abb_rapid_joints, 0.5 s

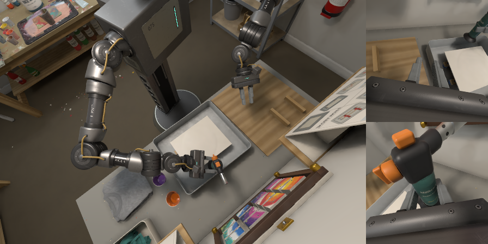R joints 50 63 -65 103 -19 -7 -101, 625 -306 169, 70 54 -46, 55 -82 -12, 38. L joints 96 24 -112 115 -29 -38 -55, 574 10 211, 59 -51 -63, -64 -77 3, 24. Torso joints 771. Base. Camera 645 -405 915, -33 21 -92, 78 62 -14
T_ROB_R: MoveAbsJ [49.9,62.8,-65.4,103.1,-18.7,-6.8,-100.7], vmax, fine, tool0;
T_ROB_R: g_MoveTo 37.9;
T_ROB_L: MoveAbsJ [95.8,23.7,-112.0,115.1,-28.8,-38.3,-55.3], vmax, fine, tool0;
T_ROB_L: g_MoveTo 23.7;
Set_torso [771.3];
Set_base [0.0,0.0,0.0];

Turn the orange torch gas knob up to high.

T_ROB_R: MoveAbsJ [48.7,51.5,-66.7,121.0,-20.6,-46.9,-83.6], vmax, fine, tool0;
T_ROB_R: g_MoveTo 0.5;
T_ROB_L: MoveAbsJ [86.9,23.9,-107.3,125.3,-4.0,-50.3,-84.1], vmax, fine, tool0;
